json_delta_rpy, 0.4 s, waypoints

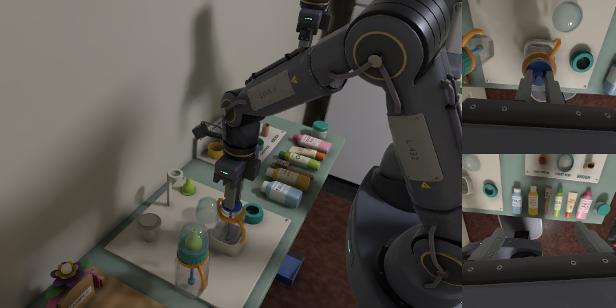R 376 -239 361, 0 0 -100, 0 -100 0, 110. L 442 83 137, 0 0 -100, -20 -98 0, 19. Camera 315 700 676, 19 -81 -56, -96 -28 9

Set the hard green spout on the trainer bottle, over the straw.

{"right": {"position": {"x": -0.1, "y": 0.1, "z": 0.0}, "rotation": {"roll": -0.1, "pitch": -0.1, "yaw": 0.0}}, "left": {"position": {"x": -0.1, "y": -0.1, "z": 5.9}, "rotation": {"roll": -0.5, "pitch": -0.1, "yaw": -0.8}, "grip": 0.23}}
